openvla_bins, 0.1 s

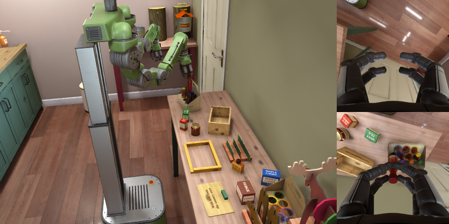R 124 -243 1890, 19 81 55, -34 -47 81, 0, tips 18 -7 145, 18 6 144, -18 17 146, -18 -16 147. L -100 -428 2352, 4 85 52, -54 -42 73, 26, tips 19 21 131, 18 -21 130, -18 -22 130, -18 22 131. Base. Camera 1879, -4 -85 -52

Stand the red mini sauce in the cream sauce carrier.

123 127 145 127 131 131 0 128 128 128 128 128 128 128 128 128 128 128 128 128 128 128 128 128 128 54 128 128 128 128 128 128 128 128 128 128 128 128 128 128 128
